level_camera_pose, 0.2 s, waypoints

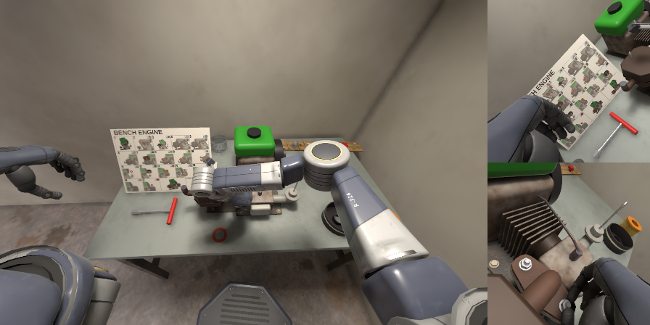R -18 567 315, -8 100 5, 95 7 30, 1, tips 17 35 106, 18 58 107, 7 44 65, -10 41 58, -21 40 53. L -412 314 219, 1 100 0, -25 0 -97, 35, tips 15 -22 124, 21 -72 126, 4 -72 125, -13 -73 121, -28 -74 110. Base. Head 5 47. Camera 675, 0 73 68, 100 0 0
R496642329492600505595507530001t500500500i500500500m500500500r500500500l500500500 L397578305501600500475500403035t500500500i500500500m500500500r500500500l500500500 B500500500 E500500

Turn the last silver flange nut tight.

R496642329489599505599510513000t500501500i500501500m500500502r500500501 Lt500500501l499501500
